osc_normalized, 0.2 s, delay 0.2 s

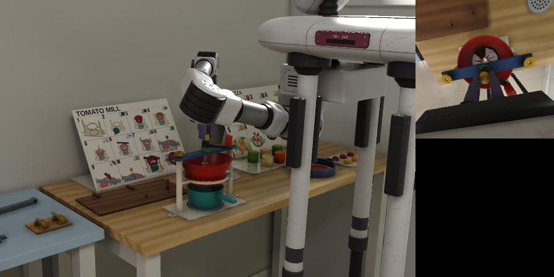R 526 99 238, 0 1 -100, -1 -100 -1, 21. Base. Camera -654 1184 622, 71 -66 -24, -68 -74 1

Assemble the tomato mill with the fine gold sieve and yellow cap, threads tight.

[0.000, 0.000, -0.040, 0.000, 0.000, 0.000, 1.00, 0.000, 0.000, 0.000]
